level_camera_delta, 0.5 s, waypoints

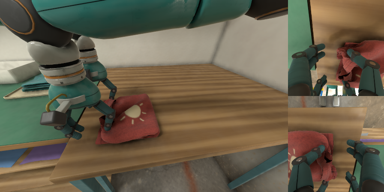R -139 222 166, 0 100 0, -98 0 -19, 56, tips 0 -38 145, 12 35 147, -12 36 147. L -164 221 288, 0 100 0, 98 0 19, 56, tips 0 37 145, 12 -36 147, -12 -37 147. Base. Head -6 34. Camera 256, 0 57 82, 100 0 0

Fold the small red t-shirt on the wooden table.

R493500498500500500501t500501500i500500500m500501500 L492500498500500500499t500500500i500500500m500500500 B500500500
